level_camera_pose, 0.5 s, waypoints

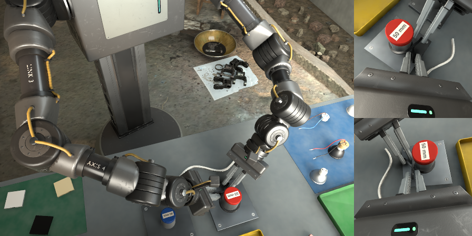R 122 747 295, 63 73 26, 38 0 -93, 14. L 173 756 329, -50 74 -45, -67 0 74, 13. Base. Camera 1522, 1 79 61, 100 -2 0
R531687324563573526538500407014 L543689332450574455433500574013 B500500500

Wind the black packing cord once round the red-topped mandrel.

R527680323563573526538500407014 L546682335450574454433500574013
